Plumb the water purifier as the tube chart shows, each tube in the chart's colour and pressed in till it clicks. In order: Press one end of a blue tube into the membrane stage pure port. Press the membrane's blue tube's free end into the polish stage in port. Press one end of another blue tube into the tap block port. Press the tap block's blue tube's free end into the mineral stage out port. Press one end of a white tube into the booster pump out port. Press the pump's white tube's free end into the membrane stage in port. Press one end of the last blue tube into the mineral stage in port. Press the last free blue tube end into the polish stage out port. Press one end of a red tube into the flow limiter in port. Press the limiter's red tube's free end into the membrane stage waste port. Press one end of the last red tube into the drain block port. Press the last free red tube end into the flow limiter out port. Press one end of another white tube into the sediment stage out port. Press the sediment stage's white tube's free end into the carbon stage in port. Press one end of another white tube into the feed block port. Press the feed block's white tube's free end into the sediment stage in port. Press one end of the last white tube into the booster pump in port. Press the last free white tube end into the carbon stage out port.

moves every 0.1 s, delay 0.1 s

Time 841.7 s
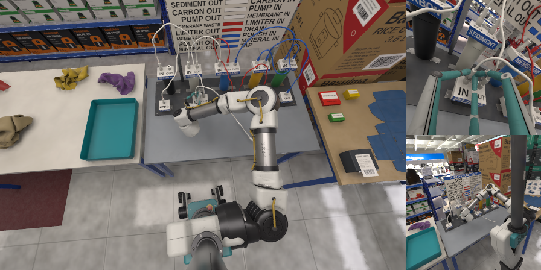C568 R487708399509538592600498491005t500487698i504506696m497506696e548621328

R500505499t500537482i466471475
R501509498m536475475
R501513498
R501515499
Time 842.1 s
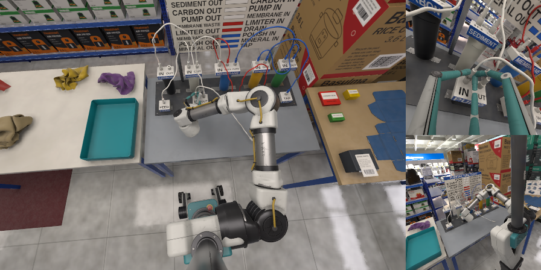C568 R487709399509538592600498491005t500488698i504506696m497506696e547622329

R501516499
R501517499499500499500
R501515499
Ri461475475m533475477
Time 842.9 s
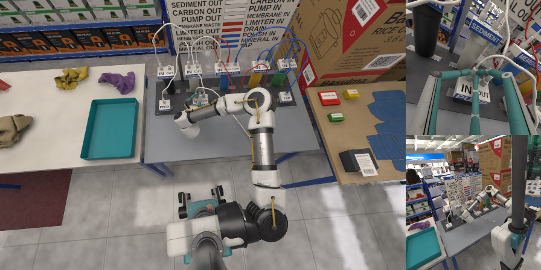C568 R487713400509536593600498491006t500489697i508507697m501507695e546625331

R502505501t500530487i463476478m526477481
R501501501t500525490i469480483m520480486
R501497501t500520493i475483488m514483490
R501493501t500515496i482487492m508487494
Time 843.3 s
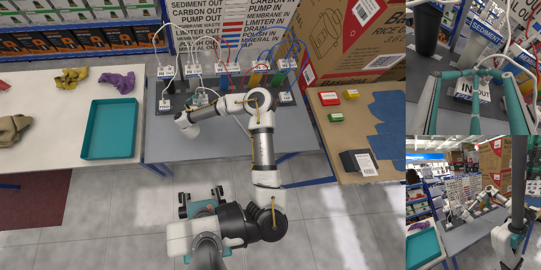C568 R487713399509537592600498492006t500490696i508507697m501507695e547625330

R501492501t500510498i488491495m502491497
Rt500508498i491492496m501493498
Rt500510498i492492497
Rt500508498i497494498m499495499
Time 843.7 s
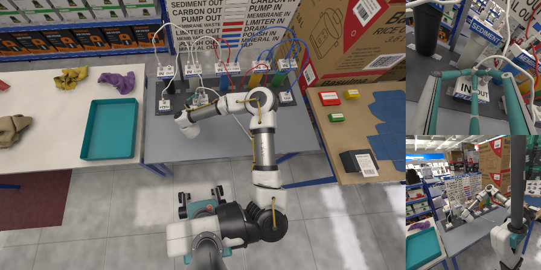C568 R487712398509539592600497492006t500488698i506507697m497506696e548623329

Rt500506499i500496500m498497501
Rm499497500
R499499499500500500500
R499499499
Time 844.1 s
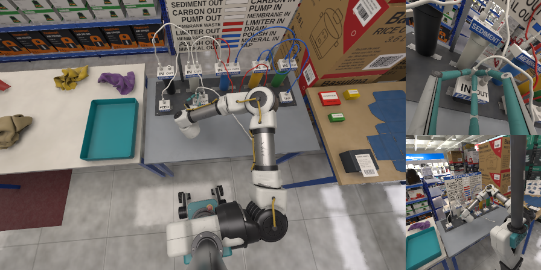C568 R487712398509539592600497492007t500487698i506507698m495506697e548623329

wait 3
Rt500502500i500498500m500499500
Rt500499500i501500500m499500500
Rt500499500i501501500m499501500
Rt500498500i502501500m498501500
Rt500498500i503501500m497502500
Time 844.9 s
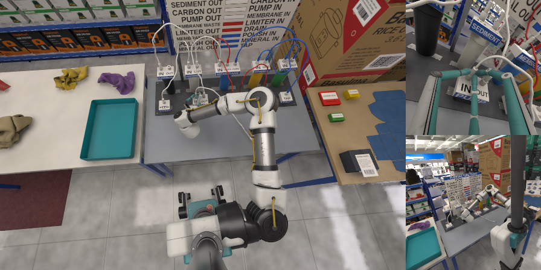C568 R487712398509539592600497492010t500486699i507509698m495507697e547623329

Rt500495500i506502500m495503500
Rt500493500i510503500m490504501
Ri508502501m489503502
Ri505501501
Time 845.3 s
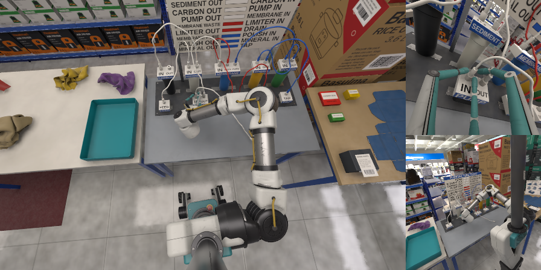C568 R487712398509539592600497492024t500479699i515511698m487510697e547623329

R500499498i502500501m494501502
R499494488501500500500m493501502
R498486475m493501502
R496475460497499498500t500500501m493500502
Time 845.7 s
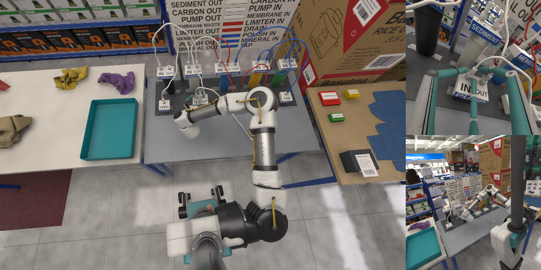C568 R487711396509538592600497492031t500478699i519512699m481511699e547623328

R494467449491498496500m499500500
R496463446485497494500m502500499
R499463447481496492500e522459483
R508467452478494492500e533463481
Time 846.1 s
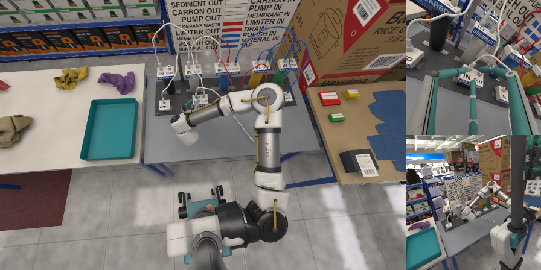C568 R486702380508547588600492495032t500478700i519512699m480511699e550614326

R518474456477493492500
R533484462477492493500
R545493466476492493500
R554499470476491493500
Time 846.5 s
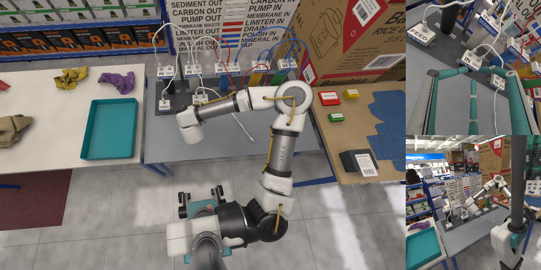C568 R493696366507567574598483506032t500478700i519512699m480512699e562603320

R558502472476490494500
R560504473477490495500e581513467
R561505473477490496500
R560505473477489496500
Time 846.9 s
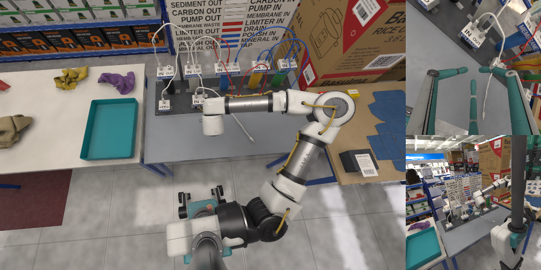C568 R512697355505584554596481522032t500478700i519512699m480512699e588604311

R560505473477489496500
R560505473477488497500
R561506473477488498500
R561506473477488499500e549536458
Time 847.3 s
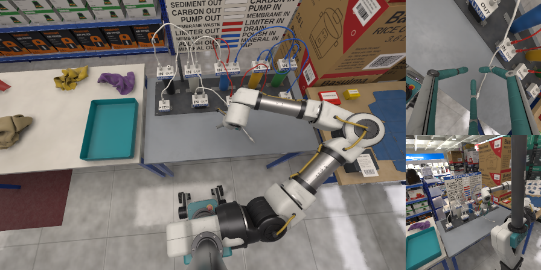C568 R532700345502595531591485538032t500478700i519512699m480512699e610613298

R560507474478488499500e541533460
R553506476480489500500e531529466
R544505480483490500500e524530474
R529503486e515526484
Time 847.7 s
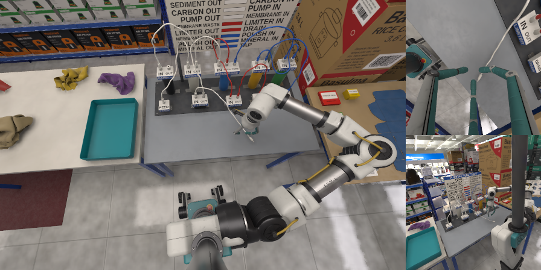C568 R550703335500600507585496553032t500478700i519512699m480512699e625625284

R515501492494497499500e508515492
hold
hold
hold
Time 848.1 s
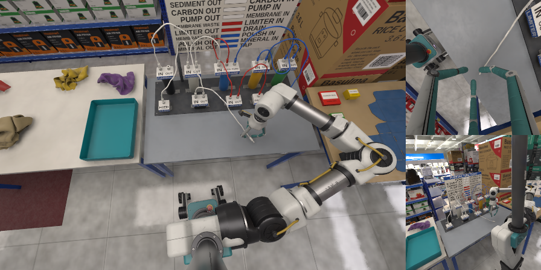C568 R556704332499600500583500556032t500478700i519512699m480512699e628630280

R499499499500500500500
B499493500
B498480500
B496466500
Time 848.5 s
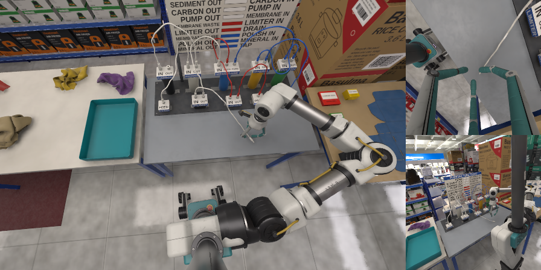C568 R557703332500600500583500556032t500478700i519512699m480512699e630630280

B495458500
B495460500
B497472500
hold
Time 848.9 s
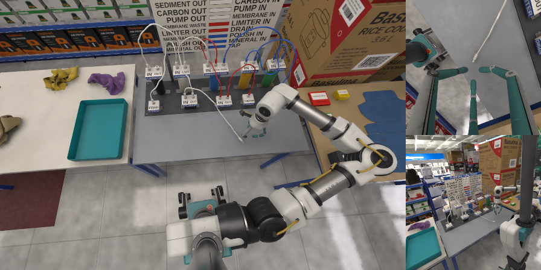C568 R557704332499600500583501556032t500478700i519512699m480512699e626631279

R490495498
hold
hold
hold
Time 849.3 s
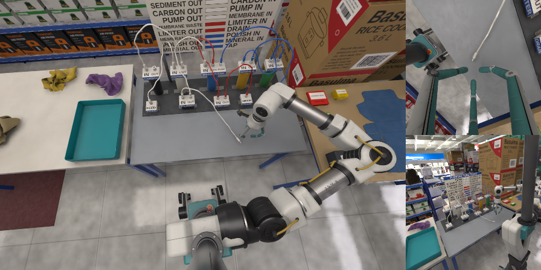C568 R554703331500600500583500556032t500478700i519512699m480512699e627629281

hold
hold
hold
hold
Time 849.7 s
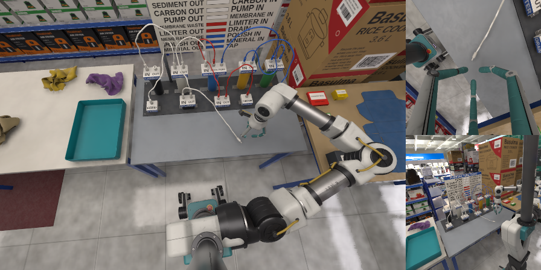C568 R556703332499600500583501556032t500478700i519512699m480512699e628630280

hold
R498501499
R496515502500499500500
R493531504
